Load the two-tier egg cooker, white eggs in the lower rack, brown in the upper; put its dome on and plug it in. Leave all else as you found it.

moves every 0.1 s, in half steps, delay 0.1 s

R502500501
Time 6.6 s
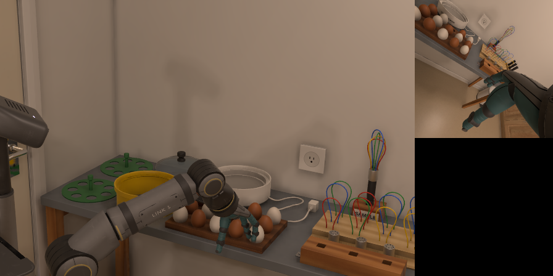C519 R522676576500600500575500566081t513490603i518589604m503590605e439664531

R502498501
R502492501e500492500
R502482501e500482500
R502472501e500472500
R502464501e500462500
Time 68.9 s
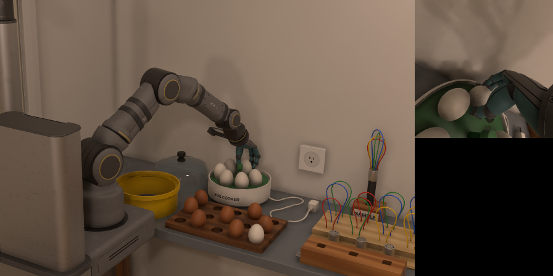C519 R538695738500600501572499569045t512510605i518568606m503568606e473611667

hold
hold
Rt501500500
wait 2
R501474498
R500446491
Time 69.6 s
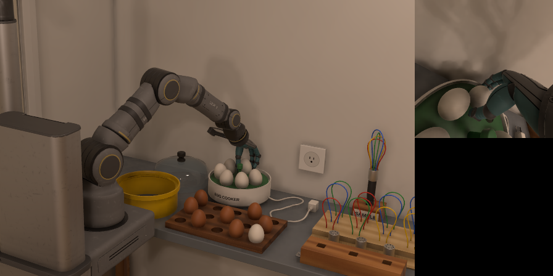C519 R538694738500600501572499569050t513508605i518570606m503570606e473610667

R500420473
R500416448t500499500i500501500m500501500
R501434420500508500500
R503462398499518502500
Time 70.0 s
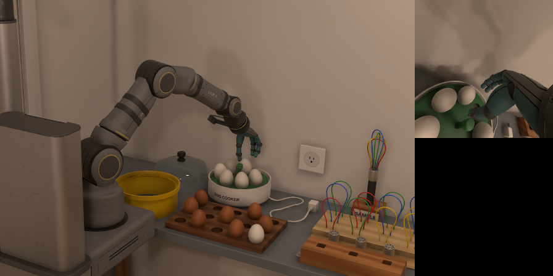C519 R538680730501600501573499568051t513508605i518571606m503571606e470602659

R503490385499522502500t500499500
R503508380499522502500
R504516378500520500500
R504518378500518500500
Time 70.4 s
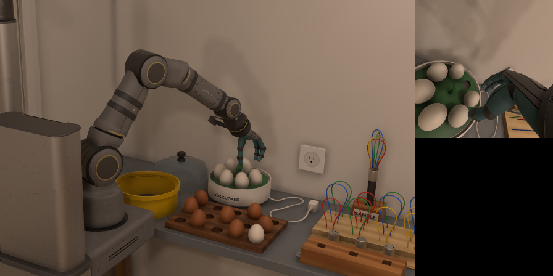C519 R538680709500600501582499558051t513507605i518571606m503571606e464594650

R504516378498518499500
R502518379497518501500
R502518379499518502500
R503518380499518502500
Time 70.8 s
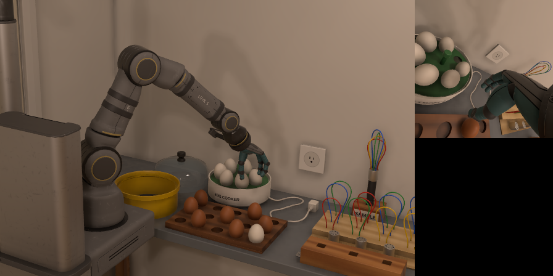C519 R538683687501600501588499548051t513507605i518571606m503571606e461591641

R504516378500518500500
R503518380500518500500
R504518378500518500500
R504518378499518502500
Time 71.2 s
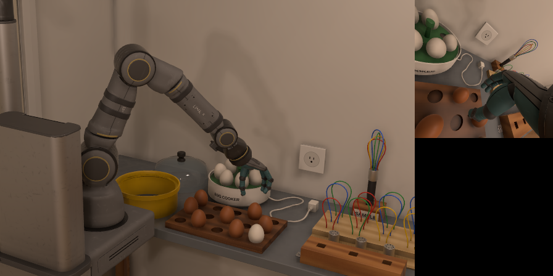C519 R539687666501600501592499538051t513507605i518571606m503571606e460589632

R503516380499518502500
R502520388499518502500
R501526415500514500500
R503534445
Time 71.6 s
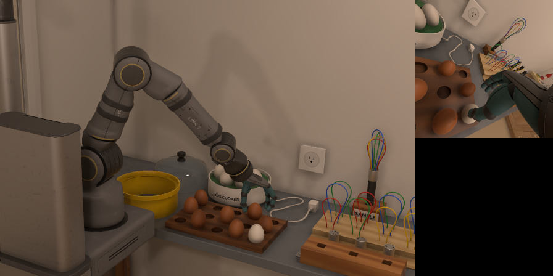C519 R539690646500600501596499528051t513507605i518571606m503571606e460589623

R501526476
R502514492
hold
hold
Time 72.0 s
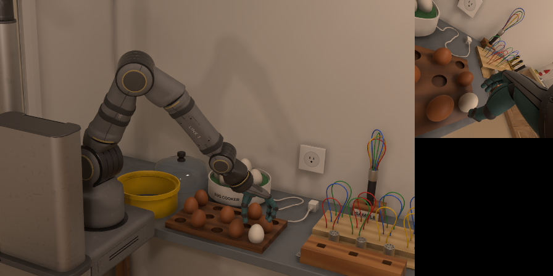C519 R540694643500600501596499527051t513507605i518571606m503571606e462591620

hold
R502524501497500501500
R503548504t500502500i500498500m501497500
R503564504t500504500i500496500m501495500
R502560501m500495500
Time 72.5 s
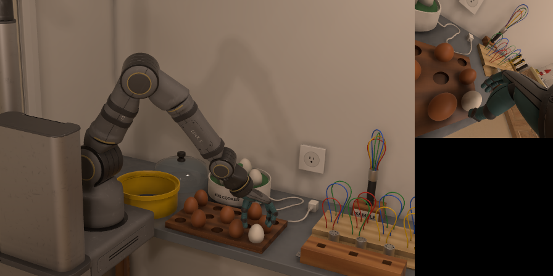C519 R540700643500600500596500528048t513509605i518570606m504569606e467593619

R500538500t500504500i500496500m500495500
R499518502t500504500i500495500m500494500
Rt500504500i500495500m500494500
Rt500504500i500494500m500494500
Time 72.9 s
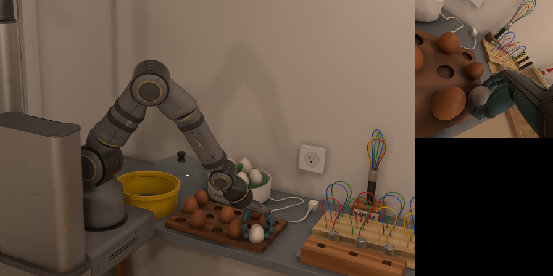C519 R540705643500600500596500527038t513513605i518565606m504563606e471596618

Rt500501500i500499500m500499500
Rt500505499i500497499m500498499
Rt501510499i500494499m500497499
R499496502t501511498i500493498m500496498
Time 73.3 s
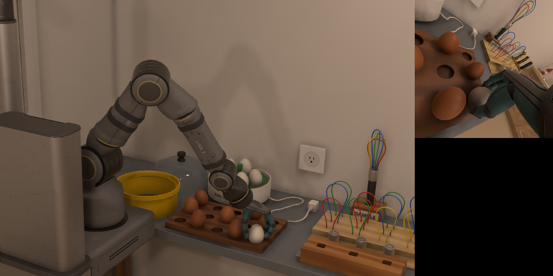C519 R540705643500600500596500527037t513514605i518564605m503562606e471596618

R500474504i500493499
R502446510t501511498i500491498m500494498
R504422531i499492499m500495499
R505414556
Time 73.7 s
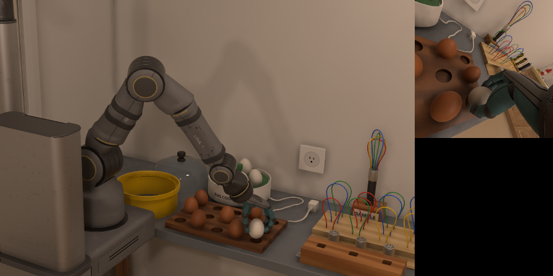C519 R540698645500600500596500527035t513514604i518563605m503561605e465592622

R508428585
R508448603e473488578
R508466615
R510474620
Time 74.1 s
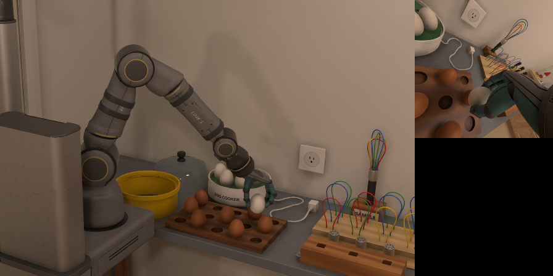C519 R541687661500600500596500527036t513514604i517563605m503561605e460589636

R510476624
R509478626
R506478627500502500500
R506478627
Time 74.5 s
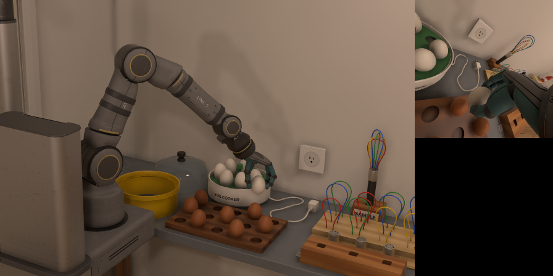C519 R543683683500600500596500527036t513514604i517563605m503561605e459592649

R506478627t499512498
R509478626
R510478624
R508480624
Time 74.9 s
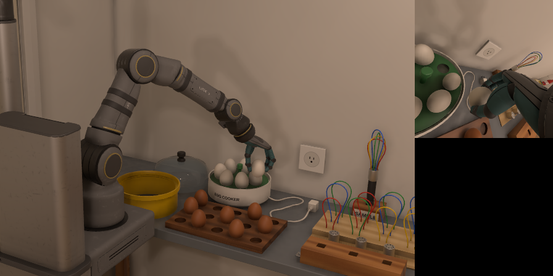C519 R544679706500600499596501526035t512514604i517563605m503561605e460597661

R509486622
R506496618
R505516590
R504534554
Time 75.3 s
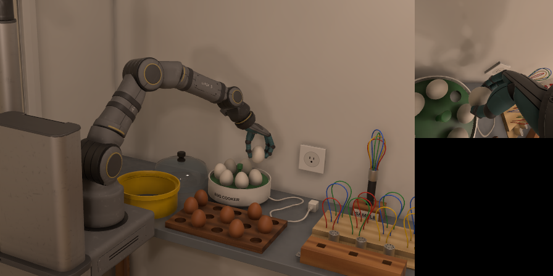C519 R546678726499600499596501526035t512514604i517563605m503562605e462606671

R503534520
hold
hold
hold
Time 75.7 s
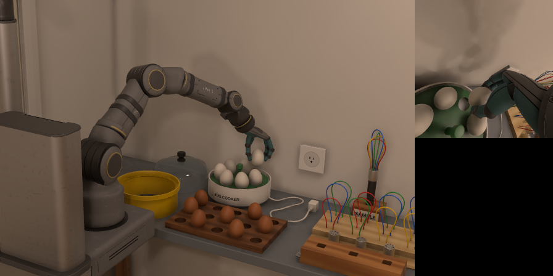C519 R546683729500600500596500526035t512514604i517563605m503562605e464609674

hold
R503520499500502500500
R504542500
R504556500
R503552499t501511498
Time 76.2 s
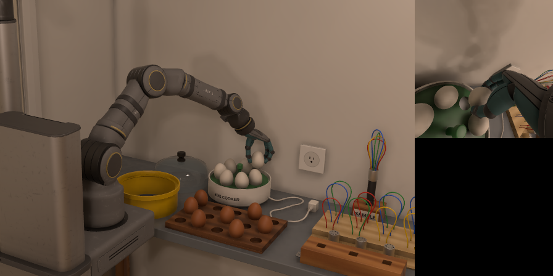C519 R546687729500600500597500526035t512514604i517563605m503562605e464612675

R503538499
R500526500t501509499i500494499m501496499
R500514500t500503500i500498500m500499500
Rt500499500i500501500m500501500
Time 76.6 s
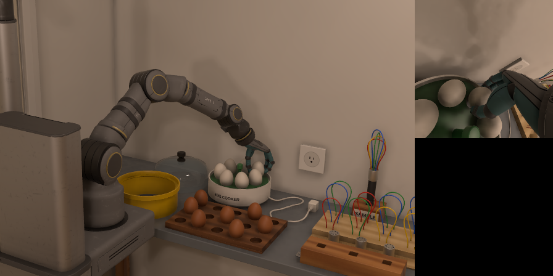C519 R547694729500600500597500526036t512514604i517563605m503561605e465614677

Rt500499500i500502500m500502500
Rt500499500i500502500m500502500
Rt500498500i500503500m500503500
Rt500495500i500506500m500507500
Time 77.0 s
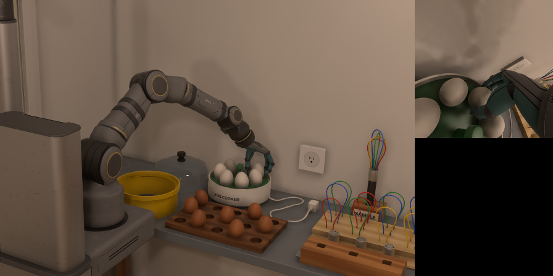C519 R546695729500600500597500526040t512512604i518565605m503564605e465614677

Ri500505500
R500498500t501498500
R498478499
R494454499
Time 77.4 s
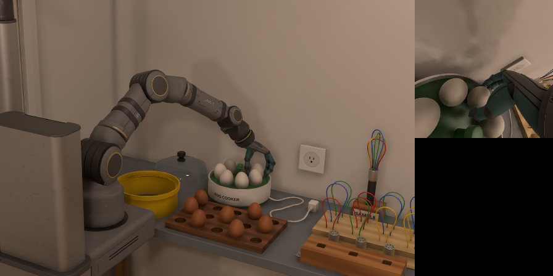C519 R546694729500600500597500526049t512508604i518570605m503570605e465614677

R479426496
R459414492t500503500i500498500m500498500
R430424487500492500500t500509500i500493500m500492500
R408448482500482500500t500513500i500488500m500488500
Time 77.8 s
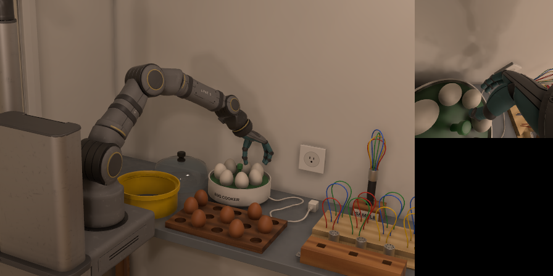C519 R542682728500600500597500526047t513509604i518569605m503569605e459605672

R394478479500476500500t500502500i500499500m500499500
R388496478500476500500t500506499i500496499m500498499
R383506478499478502500t500502500i500496500m500496500
R383508478499480502500t500504500m500495500
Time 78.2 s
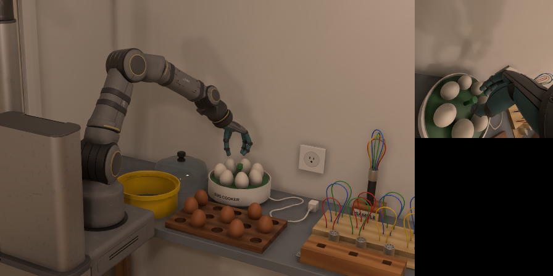C519 R523678725501600500592499539033t513518604i518562605m503563605e447594663

R383510478499480502500t500503500i500496500m500495500
R383510478497480501500t500503499m500499499
R383510478497480501500t500501500m500499500
R385510479500480500500t500501500i500498500e478478434
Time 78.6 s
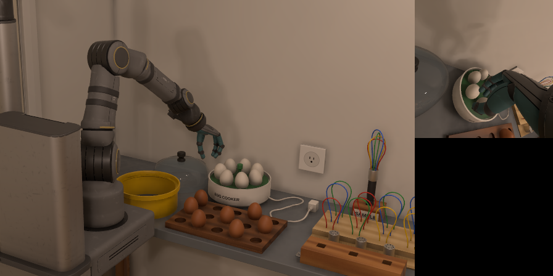C519 R502679721501600500587500550024t513521604i518557605m503558605e438589653

R391518480500482500500t500505499i500496499m500498500
R402530481499482502500t500500501i500501500m500499500
R430540487499488502500i500502500
R461546493t500498501
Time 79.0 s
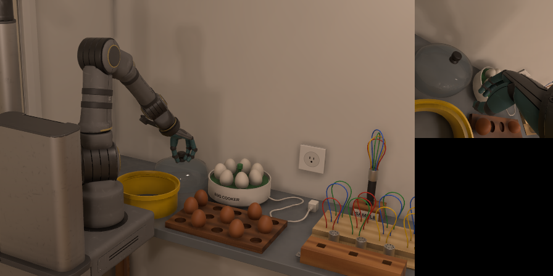C519 R483683717501600500580500560021t513523604i518556605m503557605e436586645

R486536497t500499500
hold
hold
hold
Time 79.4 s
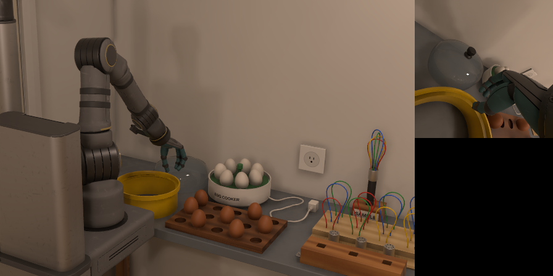C519 R479689716500600500579500561023t513521605i518557605m503557605e434587648

hold
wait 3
R503524499500498500500
R503548499t500503500i500498500m500498500
R503564499t500506500i500496500m500495500
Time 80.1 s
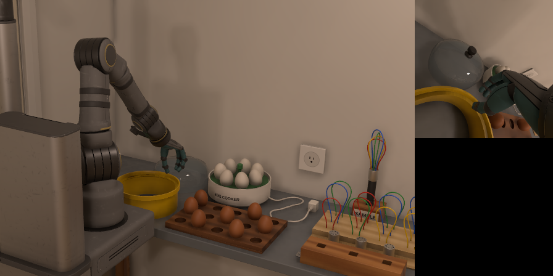C519 R479692716500600500579500561022t513522605i518557605m503556605e432589652

R503558499
R501536498t500505500i500496500m500495500
R497516496t500505500i500496500m500495500
Rt500505500i500496500m500495500
